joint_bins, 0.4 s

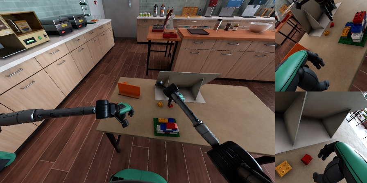R joints 37 13 -35 77 -8 -90 78, 580 -187 808, 1 1 -100, 64 -77 0, 42, tips 15 18 124, 24 75 125, 7 75 125, -10 40 66, -21 40 59. L joints 62 61 -88 126 32 -51 50, 400 113 847, 1 1 -100, -86 51 0, 39, tips 15 -20 124, 24 -74 125, 6 -74 125, -10 -40 66, -21 -39 60. Torso joints 292. Base. Head 7 40. Camera 118 10 1351, 71 9 -70, 12 -99 -1

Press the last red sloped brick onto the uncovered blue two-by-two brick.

160 98 133 43 118 147 158 111 128 128 128 128 128 128 128 128 128 128 128 128 128 128 128 128 128 128 128 128 128 128 103 128 128 128 128 128 128 128 128 128 128 128 128 128 128 128 128 128 128 128 128 128
